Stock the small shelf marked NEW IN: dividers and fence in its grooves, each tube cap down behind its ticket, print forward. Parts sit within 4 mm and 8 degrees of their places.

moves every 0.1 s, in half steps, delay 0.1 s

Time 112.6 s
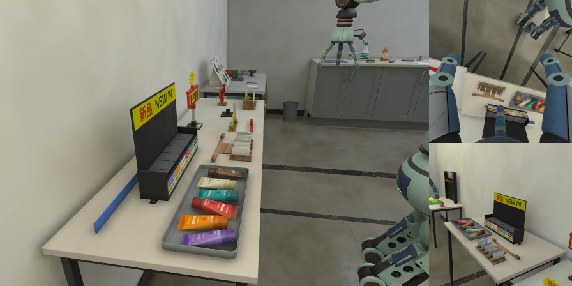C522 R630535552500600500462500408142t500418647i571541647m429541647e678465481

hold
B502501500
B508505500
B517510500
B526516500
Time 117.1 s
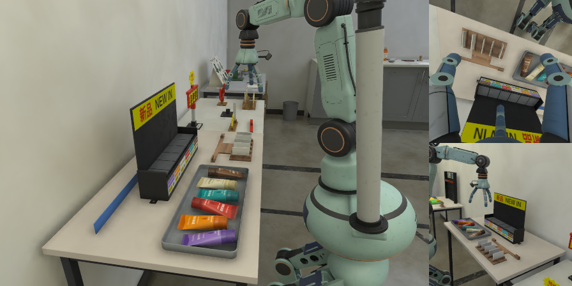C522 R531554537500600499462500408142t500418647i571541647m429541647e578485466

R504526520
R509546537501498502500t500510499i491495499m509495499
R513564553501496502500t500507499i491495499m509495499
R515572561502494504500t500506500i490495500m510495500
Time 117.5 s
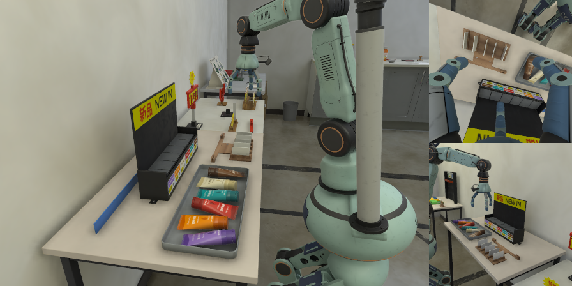C522 R533563545499600499463499407118t500432646i558533647m442533647e576487472

R515574563502492504500t500505500i490494500m510494500
R515576563504490505500t500506500i489494500m511494500
R515578563505488507500t500507500i490494500m510494500
R517576562503486507500t500508500i490494500m510494500
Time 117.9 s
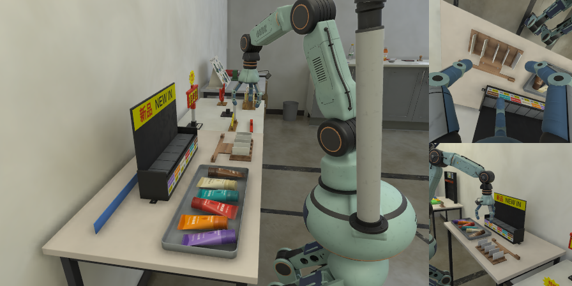C522 R536580559495600500470499405093t500440647i545526647m455526647e572491483

R517576562503486507500t500509500i490494500m510494500
R515576561504488505500t500509500i490494500m510494500
R515576561504490505500t500509500i490494500m510494500
R512576560502492504500t500511500i490494500m510494500
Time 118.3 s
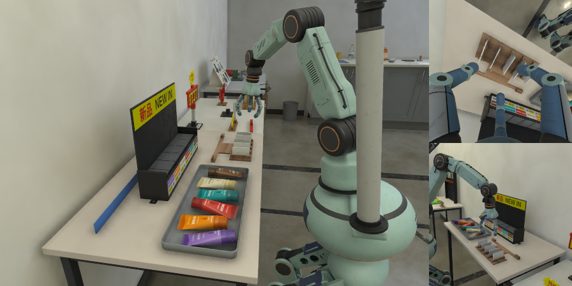C522 R539597573491600501480499402067t500451647i533519647m467519647e570499497

R512576554502494504500t500512500i489494500m511494500
R505574543t500512500i489494500m511494500
R500568530t500512500i495497500m505497500
R496554517t500512500i495497500m505497500
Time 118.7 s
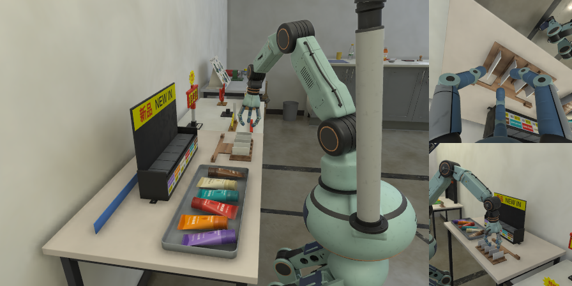C522 R540611582489599501482499402042t500465647i523513647m477513647e569506507

R494536507t500512500
R496518502t500506498i489494496m511494496
R499506498t500504500i499499500m501499500
R499502498t500507497i491495496m509495496
